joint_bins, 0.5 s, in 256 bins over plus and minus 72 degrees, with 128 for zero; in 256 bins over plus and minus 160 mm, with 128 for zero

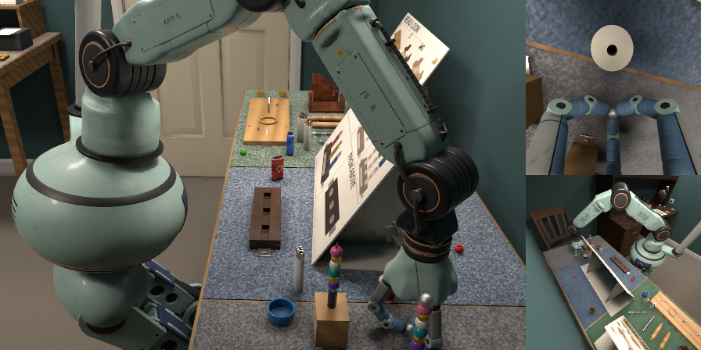R joints 59 52 79 11 45 -30, 278 -518 -2, 1 0 -100, 80 -60 0, 10, tips 0 -13 131, 11 6 131, -11 6 131. Torso joints 248. Base. Camera -106 -951 548, 30 83 -47, 94 -34 0

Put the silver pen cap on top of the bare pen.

129 124 129 127 132 124 0 128 128 128 128 128 128 128 128 128 128 128 128 128
